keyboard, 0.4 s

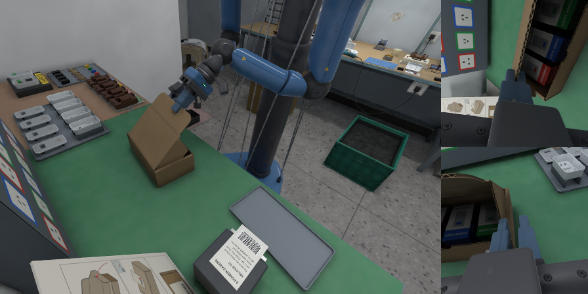R -198 424 662, -73 39 -57, -63 -5 78, 15. L -113 345 545, -60 64 -48, 50 77 40, 2. Base. Camera 542, 4 67 74, 100 -6 0

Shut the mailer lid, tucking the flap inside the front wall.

R> a21 r10 w10 i12 q7 l6 x15 L> d1 f2 w1 k2 j3 x2
